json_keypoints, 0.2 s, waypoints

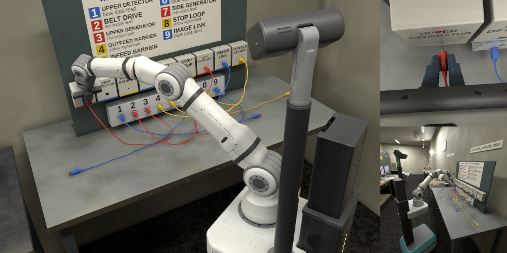R 836 34 199, 45 -23 -86, -45 -89 0, 13. Base. Camera -336 871 936, 52 -66 -54, -81 -59 -6
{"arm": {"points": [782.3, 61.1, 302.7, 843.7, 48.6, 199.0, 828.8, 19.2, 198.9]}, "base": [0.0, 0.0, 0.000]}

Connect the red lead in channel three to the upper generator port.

{"arm": {"points": [787.9, 58.5, 303.2, 846.5, 40.1, 199.6, 837.4, 22.3, 199.6]}, "base": [-0.1, 0.0, 0.000]}
